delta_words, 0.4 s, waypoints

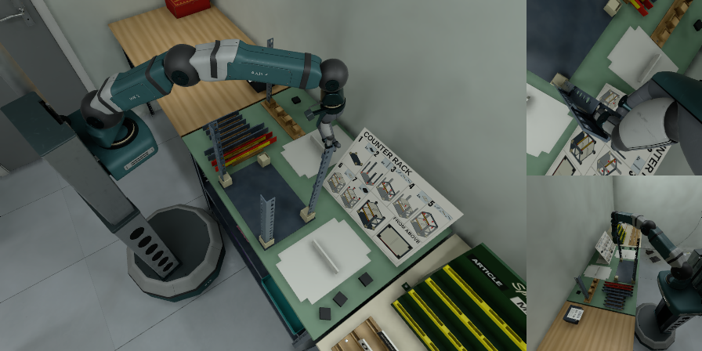R 212 698 544, 41 72 -56, -20 67 71, 0, tips 37 58 115, 21 43 117, 5 41 112. Base. Camera 1908, 0 84 54, 100 0 0

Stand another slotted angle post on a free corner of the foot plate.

R down 9 tipaway 0t480508496i499496497m500500500 B500500500
